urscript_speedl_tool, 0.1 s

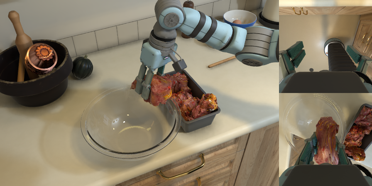R -3 512 607, -23 97 3, 72 15 68, 42. L 161 541 -160, 0 100 0, -37 0 93, 120. Camera 1600, -4 66 75, 100 6 0

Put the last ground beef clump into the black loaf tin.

speedl(in_tool([-0.008, 0.230, -0.020, -0.40, -0.16, 0.52]), a=5) # right
rq_move(186) # right
speedl(in_tool([0.000, 0.000, 0.000, 0.00, 0.00, 0.00]), a=5) # left
rq_move(0) # left
